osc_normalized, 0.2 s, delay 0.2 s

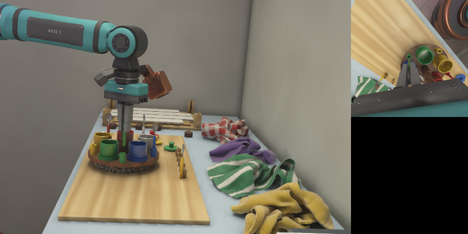R 682 -205 148, 0 1 -100, -87 50 0, 7. Camera 797 -1296 428, 2 98 -22, 100 0 7

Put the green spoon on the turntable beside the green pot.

[0.000, -0.001, 0.000, 0.000, 0.000, 0.000, 1.00]
